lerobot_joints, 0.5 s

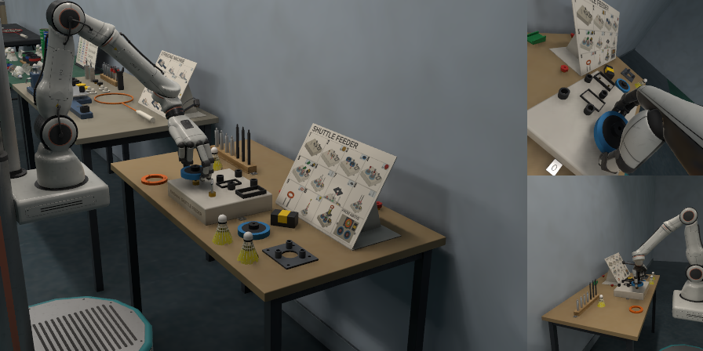R joints 2 5 132 -68 59 102, 477 -150 108, 0 -2 -100, 12 -99 2, 92, tips 19 10 176, 34 122 178, 9 124 178, -15 61 79, -31 59 73. Torso joints 445. Base. Camera -449 -2086 875, 49 80 -35, 85 -53 0
{"j1.pos": 2.4, "j2.pos": 4.5, "j3.pos": 131.5, "j4.pos": -67.8, "j5.pos": 58.9, "j6.pos": 101.6, "grip.pos": 67, "thumb_x.pos": 19.5, "thumb_y.pos": 10.1, "thumb_z.pos": 176.2, "index_x.pos": 33.7, "index_y.pos": 122.1, "index_z.pos": 178.1, "middle_x.pos": 8.7, "middle_y.pos": 123.7, "middle_z.pos": 177.6, "ring_x.pos": -14.5, "ring_y.pos": 61.3, "ring_z.pos": 79.5, "little_x.pos": -31.2, "little_y.pos": 59.1, "little_z.pos": 72.5, "t1.pos": 444.5, "forward.pos": 0.0, "left.pos": 0.0, "turn_left.pos": 0.0}

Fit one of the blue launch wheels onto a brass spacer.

{"j1.pos": 2.5, "j2.pos": 6.5, "j3.pos": 132.3, "j4.pos": -69.1, "j5.pos": 57.0, "j6.pos": 105.0, "grip.pos": 56, "thumb_x.pos": 20.1, "thumb_y.pos": 20.2, "thumb_z.pos": 176.4, "index_x.pos": 33.8, "index_y.pos": 118.2, "index_z.pos": 178.1, "middle_x.pos": 8.8, "middle_y.pos": 118.7, "middle_z.pos": 177.7, "ring_x.pos": -14.9, "ring_y.pos": 61.8, "ring_z.pos": 79.0, "little_x.pos": -30.5, "little_y.pos": 59.0, "little_z.pos": 72.6, "t1.pos": 443.9, "forward.pos": 0.1, "left.pos": 0.0, "turn_left.pos": 0.0}
